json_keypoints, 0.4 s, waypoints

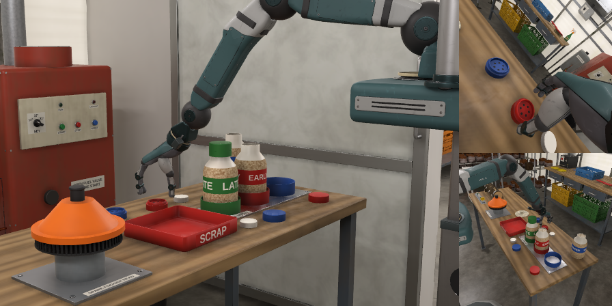R 695 209 49, 0 0 -100, 96 29 0, 76, tips 15 1 124, 21 93 126, 4 92 126. Camera -489 1267 430, 65 -74 -17, -75 -66 0
{"arm": {"points": [694.9, 208.6, 169.2, 648.8, 195.1, 49.1, 741.1, 222.8, 49.2], "thumb": [15.0, 1.0, 124.4], "index": [21.0, 92.6, 125.6], "middle": [4.2, 92.1, 125.5]}}

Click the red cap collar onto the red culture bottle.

{"arm": {"points": [695.8, 209.5, 150.2, 656.1, 197.8, 30.1, 735.7, 221.6, 30.2], "thumb": [15.1, 8.2, 124.5], "index": [20.9, 85.6, 125.6], "middle": [4.2, 83.6, 125.5]}}
